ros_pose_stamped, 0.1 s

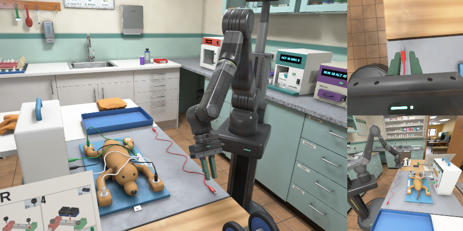R 563 3 65, 29 38 -88, 80 -60 0, 18. Base. Camera 1307 224 583, -83 -42 -35, -46 89 2
pose: {position: {x: 0.5631, y: 0.0025, z: 0.0655}, orientation: {x: -0.867, y: -0.433, z: -0.221, w: 0.108}}
gripper: {position: 0.0181}
base: {forward: 0.0000, left: 0.0000, turn_left: 0.000}

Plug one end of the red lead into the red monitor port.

pose: {position: {x: 0.5581, y: 0.0069, z: 0.0616}, orientation: {x: -0.865, y: -0.431, z: -0.229, w: 0.114}}
base: {forward: 0.0002, left: -0.0001, turn_left: 0.000}
